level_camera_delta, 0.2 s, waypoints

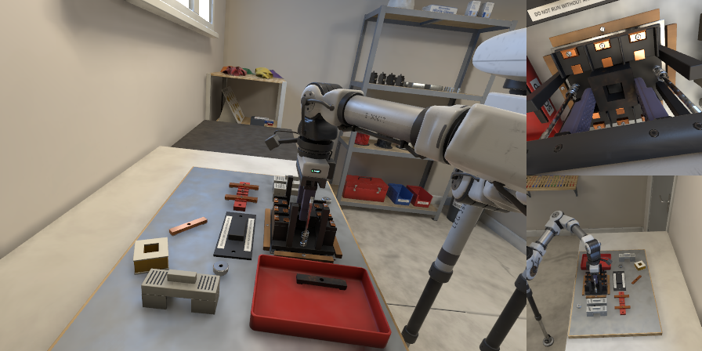R 116 275 515, 0 100 0, 3 0 100, 54. Base. Camera 364, 4 38 93, 99 -10 0

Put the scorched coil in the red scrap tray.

R500410480500501500490 B500500500
